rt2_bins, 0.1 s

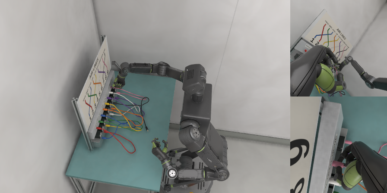R 643 -243 168, 50 65 -58, -7 -63 -77, 2, tips 15 35 106, 18 58 109, 6 45 63, -10 43 56, -22 42 51. L 211 180 249, 8 -99 9, -87 -11 -48, 17, tips 17 -25 106, 17 -69 108, 6 -44 75, -10 -40 66, -21 -39 59. Base. Camera 117 1079 1746, 13 -63 -77, -98 -18 -2

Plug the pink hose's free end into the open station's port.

0 128 128 128 128 128 128 217 128 124 128 128 132 129 128 128 129 128 128 128 128 128 130 128 128 128 128 128 128 210 128 128 128 128 128 128 128 128 128 128 128 128 128 128 128 128 128 128
